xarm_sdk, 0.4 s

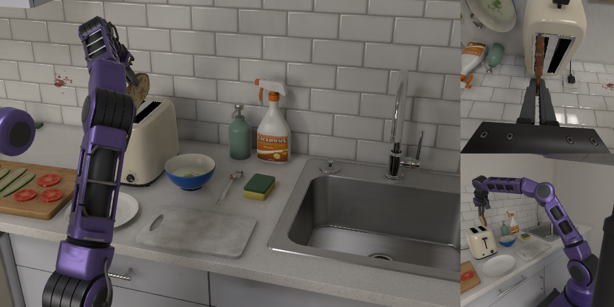R 680 197 1220, 66 0 -75, 0 100 0, 5. Camera -737 -588 1792, 84 30 -45, 32 -95 -3
arm.set_servo_cartesian([680.1, 197.3, 1219.8, -179.9, 41.4, 179.9])
arm.set_gripper_position(56)

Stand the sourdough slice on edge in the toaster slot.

arm.set_servo_cartesian([722.9, 255.1, 1217.4, -180.0, 44.2, 179.7])
arm.set_gripper_position(79)
